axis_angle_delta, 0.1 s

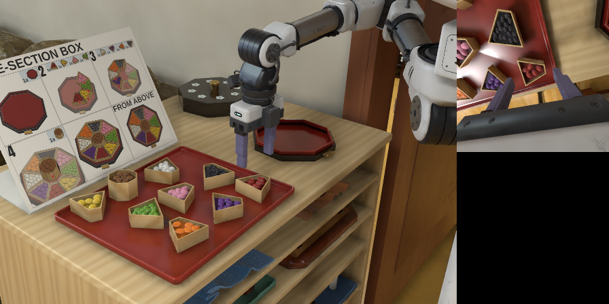R 566 111 91, 0 0 -100, -3 -100 0, 72. Base. Camera -80 922 630, 59 -66 -46, -74 -67 1

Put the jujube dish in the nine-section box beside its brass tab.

position: -0.5 0.1 -2.4; rotation: 0.00 0.00 1.00 0.5
base: 0.0 0.0 0.0
